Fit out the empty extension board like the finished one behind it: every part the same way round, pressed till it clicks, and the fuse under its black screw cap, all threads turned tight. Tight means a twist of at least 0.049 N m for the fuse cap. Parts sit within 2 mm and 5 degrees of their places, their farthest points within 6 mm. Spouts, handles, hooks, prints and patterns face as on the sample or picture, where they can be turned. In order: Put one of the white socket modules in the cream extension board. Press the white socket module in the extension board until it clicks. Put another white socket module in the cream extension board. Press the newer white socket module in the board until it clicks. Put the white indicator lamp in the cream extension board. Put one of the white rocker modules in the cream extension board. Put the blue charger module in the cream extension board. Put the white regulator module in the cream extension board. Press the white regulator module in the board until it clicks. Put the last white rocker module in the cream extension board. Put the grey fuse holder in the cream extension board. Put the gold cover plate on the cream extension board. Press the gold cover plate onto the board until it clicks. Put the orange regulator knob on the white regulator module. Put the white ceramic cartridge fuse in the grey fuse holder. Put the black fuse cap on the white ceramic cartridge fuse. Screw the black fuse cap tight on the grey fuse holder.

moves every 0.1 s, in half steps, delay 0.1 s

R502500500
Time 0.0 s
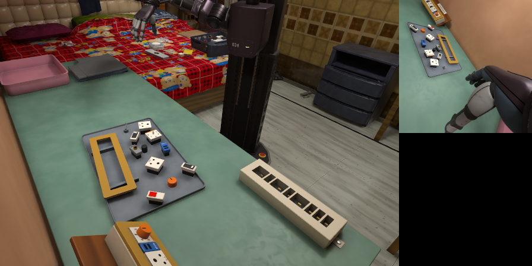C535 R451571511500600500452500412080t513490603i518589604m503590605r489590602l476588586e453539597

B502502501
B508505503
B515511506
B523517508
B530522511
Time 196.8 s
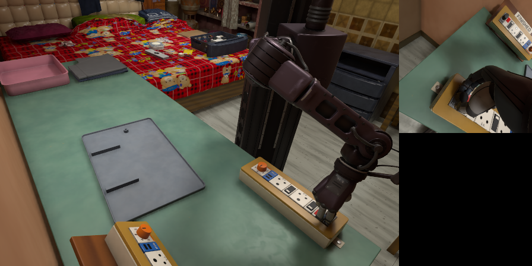C535 R585625344525595517422531446021t513522605i520555605m505556605r492536547l482535543e539547380

Rt500498500r500498506l501498505
Ri500501500l500499502
R502498502500484500500r500500503l501498503
R504498501500456500500r500500502l500499502e488492506
R504496499500424500500l500500503
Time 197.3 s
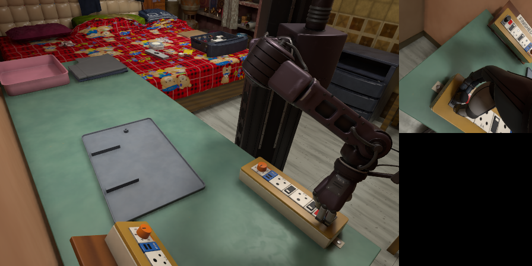C535 R585625344525595518424531443029t513518605i520561605m505560605r492534553l482533547e538547380

R506496499500400500500r500500502l500500501
R506498499500386500500l500500501e463504510
R506500501500382500500r500500501
R506500501500380500500
R507500504500378500500e472514508
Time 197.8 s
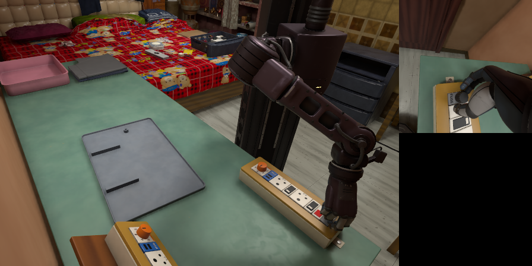C535 R585625344499595531502531405029t513518605i520560605m505560605r492534555l482532550e531547382

R507498504498380500500
R507498506498380500500
R505498507500380500500
R503498507500378502500
R503500507500378500500e508536492
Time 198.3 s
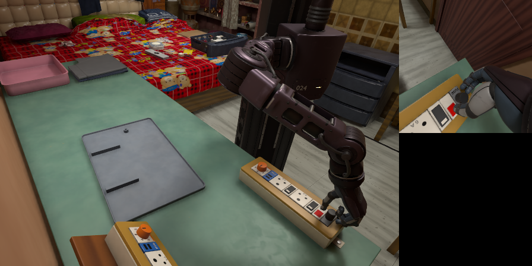C535 R586624344473595515583531454029t513518605i520560605m505560605r492534555l482532550e526553383

R503500507500378500500
R503500507498380500500
R500500508498378500500e534518485
R498500508500378502500e544492485
R497498505500378502500e555466486
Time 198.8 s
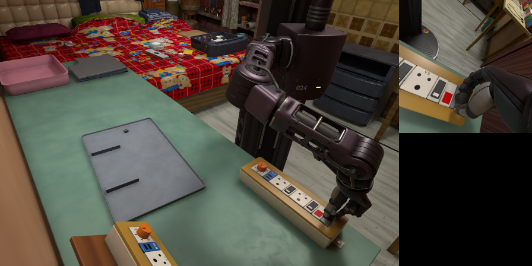C535 R586625345474595484582531549029t513518605i520560605m505560605r492534555l482532550e530561381

R497498505500380500500e556454490
R495498503500380500500e553458494
R495498503500392500500e546466496
R498498502500410500500
R498498502500440502500
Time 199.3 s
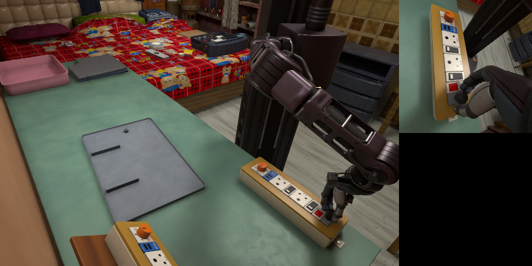C535 R585625345499595469504531595029t513518605i520560605m505560605r492534555l482532550e543552378

R500498502500470502500
hold
hold
Rt500502500i500498500m500499500
Rt500506500i500495500m500496500
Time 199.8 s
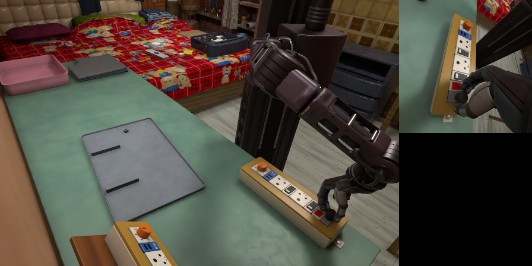C535 R585625345505595469484531594029t513518605i520560605m505560605r492534555l482532550e545552378

Ri500494500
Rt500506500i500494500m500496500
Rt500505500i500494500m500496501
Rt500501500i500494500m500496501
Ri500498500m500495500
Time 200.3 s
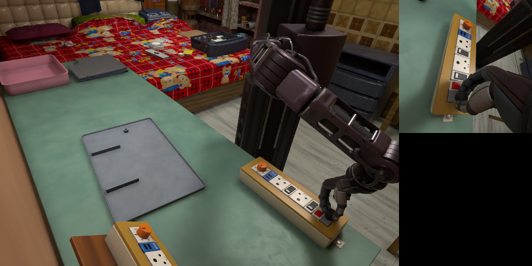C535 R585625345505595469485531594016t513524605i521553606m505554606r492534555l482532550e545552378

Rt500500499m500494499
Rt500506499i499496499m500498499
Rt501511497i499494498m500497498r500500499l501501499
Rt501512497m500496498r500500497l501500498
Rl501500498
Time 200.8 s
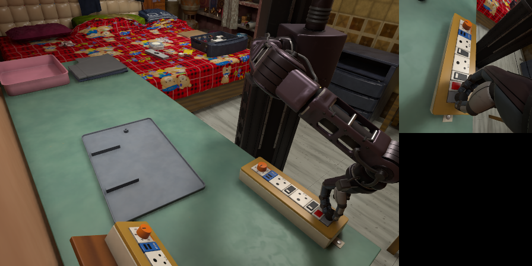C535 R585625345505595469485531594014t513525605i521551606m505553606r492534555l482533549e545552378

Rl501500498
R502500500498518500500r500500498l500500498e500496500
R504502501498544500500r500500498l500500498
R506502501500576500500
R506502501500600500500t501511497i498494498m499494497r500500498l500501498e478494505
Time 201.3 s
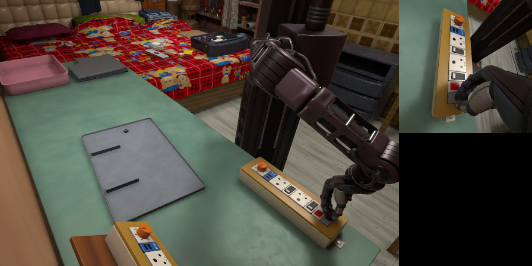C535 R585625345499595469504531595014t512525605i521551606m506553606r492534551l482533546e545551378

R506502499500616500500t501512496r500500498
R507500497498620500500t501514496i498493498m500494497r500500498l500501498e457504509
R507500497498620500500m500494498r500501498
R505500497500620500500i499493498l500501499e456500513
R503500495500620500500
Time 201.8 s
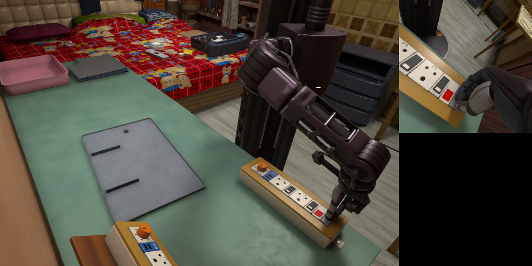C535 R586625345475595481576531557014t512525605i520550605m505552605r492534548l482534544e537552380

R503500497500620500500e462496514
R501500496500620500500r499501499e464496514
R499500496500620498500e473498510
R499500496500622500500e482496508
R498500498500622500500e490492506
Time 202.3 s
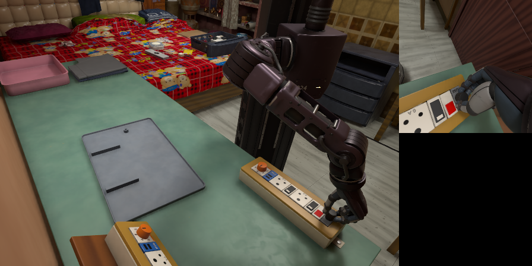C535 R586625344473595515583531454013t512525605i520550605m505553605r491536547l482535543e529550383

R496502499500620500500e498498502
R496500499500622500500
R496500501500624500500
R496500501500620500500t503513496m500493497r500501500
R495500503500622500500
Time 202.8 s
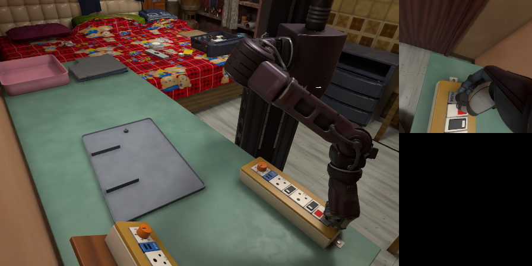C535 R586625344497595531512531406013t510526604i520550605m505553606r491536547l482535543e529549383

R495500505500622500500t505513497e541488489
R495500505500610500500
R497500505502592502500t510512497m499490496e537492492
R497500505502562500500
R499500506502530500500
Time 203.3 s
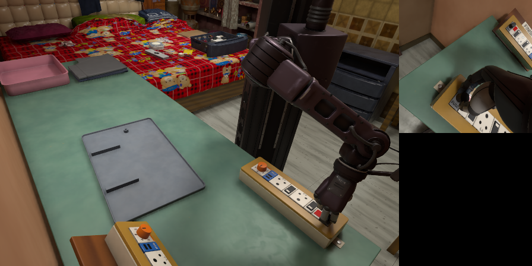C535 R585625344524595519426530440011t506527604i521548605m506554606r491536547l482535543e538547380

hold
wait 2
Rt508509498i499497499m499493497
Rt502503500i500499500m500498500
Rt499499500i500501500m500501500
Rt500497500i500504500m500504500
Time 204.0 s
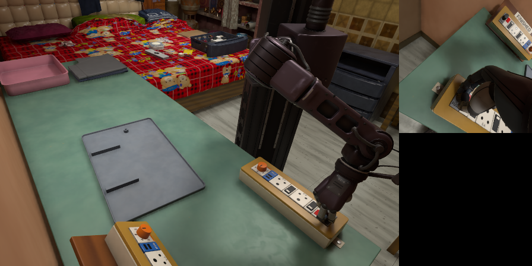C535 R585625344525595517422531446013t507526604i521548605m506554606r491536547l482535543e539547380

Rt501495500i500507500m500505500
Rt504482500i500522500m500517500r500500503l500499503
Rt504484500i499525499m500513500r500498505
Rt504489500i498515500r501497504l501498503
Rm500507500r500499504l501498503
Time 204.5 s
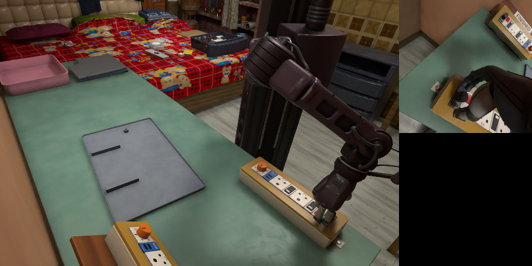C535 R585625344526595517422531446046t510510605i521570605m506567605r491535551l482534546e539547380

Ri499498500r500499504
Rt501500500m500507500r500500502
Ri500498500m500507500r500500502l500500501
R502496500m499500500
R502484500m500497500
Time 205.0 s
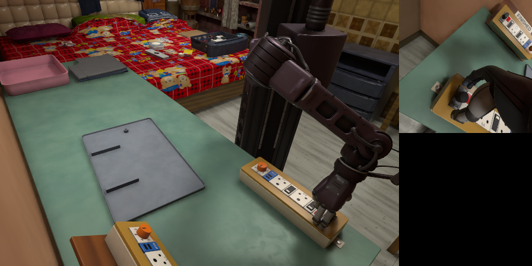C535 R585625344526595517422531446051t512508605i520570605m505574605r492534555l482532549e539547380

R502470502l500501501
R500444502497500503500e505452513
R498422500494500507500e514428522
R493404494488500516500e530408529
R488400489484500523500e543406536
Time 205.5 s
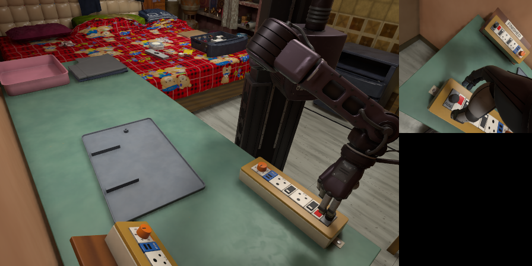C535 R584613344523596515421527445049t512508605i520570605m505570605r492534556l482533550e540538383

R485410486481500529500e543422535
R485428486481500529500e542442530
R488454489487500522500e536460521
R493476494491500514500e530476513
R498492498e515490506
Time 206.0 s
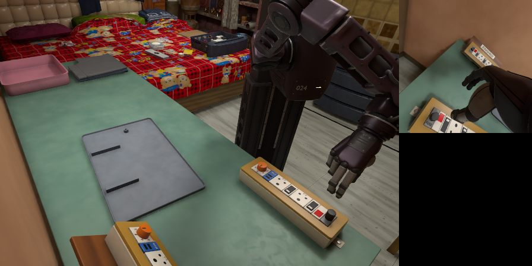C535 R580595340502600501418503443049t512508605i520570605m505570605r492534556l482533550e550521390

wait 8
R502498502
hold
hold
R502498502500500502500
hold
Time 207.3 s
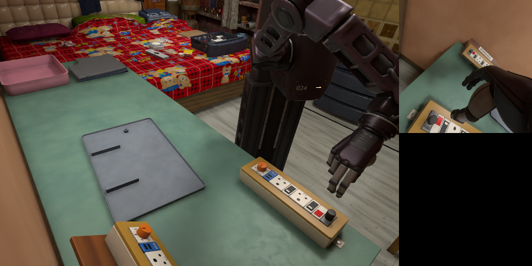C535 R579595339501600500418500443049t512508605i520570605m505570605r492534556l482533550e551519391

hold
hold
hold
hold
hold
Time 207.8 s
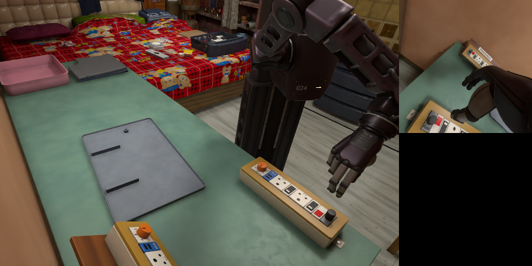C535 R579595339500600500418500443049t512508605i520570605m505570605r492534556l482533550e552519391

done
